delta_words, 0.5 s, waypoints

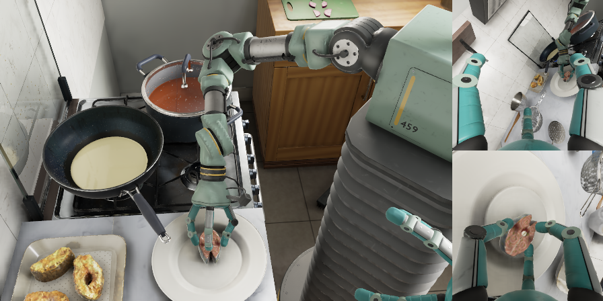R -36 916 553, -5 74 -67, -89 -34 -31, 47, tips 0 -35 147, 20 12 144, -30 20 147. L 229 548 330, -81 7 58, 57 32 76, 142, tips 0 82 147, 71 -41 147, -71 -41 147. Camera 960, 0 73 68, 100 0 0

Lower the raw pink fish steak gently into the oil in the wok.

R up 28 away 5 tipaway 0 close 15t500507498i499500500m506490498 L left 1 away 1 tipaway 0
